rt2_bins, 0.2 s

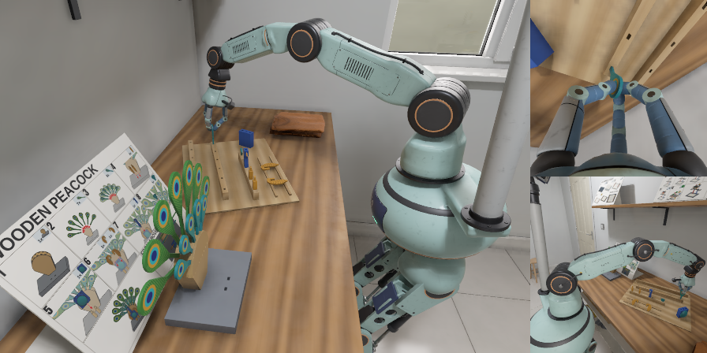R 633 -311 106, 19 8 -98, 92 34 20, 1, tips 0 -12 146, 6 4 146, -5 4 147. Base. Camera 312 805 595, 9 -85 -52, -99 -11 2

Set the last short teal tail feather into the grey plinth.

0 128 128 128 128 128 128 195 128 135 123 121 124 120 135 123 119 128 128 128
